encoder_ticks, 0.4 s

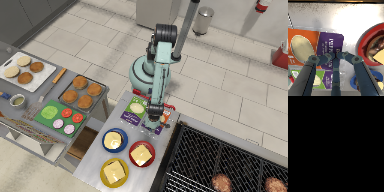R joints 24 25 114 3 37 48, 405 -186 58, 0 0 -100, 26 -96 0, 8, tips 0 -12 146, 11 6 147, -10 6 146. Torso joints 317. Base. Camera 790 -442 1121, -49 24 -84, 35 93 5
2326,2337,3342,2079,2470,2596,8,0,-12,146,11,6,147,-10,6,146,317,0,0,2048

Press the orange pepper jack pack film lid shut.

2325,2365,3349,2077,2431,2598,8,0,-12,146,11,6,147,-11,6,147,317,0,0,2048
